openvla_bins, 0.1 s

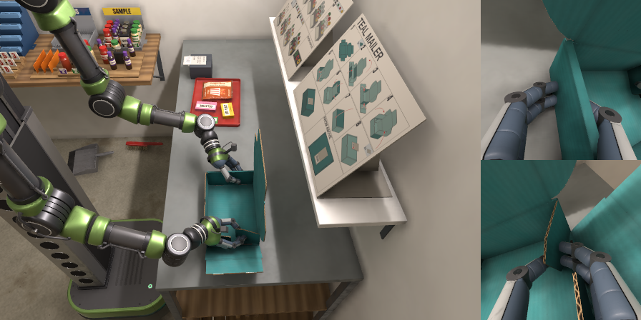R 0 250 1034, 80 27 54, -3 91 -41, 0, tips 0 -10 146, 12 5 145, -12 5 144. L -7 72 1182, 63 71 31, -19 53 -82, 7, tips 0 13 143, 12 -11 145, -12 -11 144. Base. Camera 1806, 2 -64 -77

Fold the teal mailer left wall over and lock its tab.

128 128 128 128 128 128 0 128 128 128 128 128 128 128 128 128 128 128 128 128 128 127 0 128 128 128 128 128 128 128 128 128 128 128 128
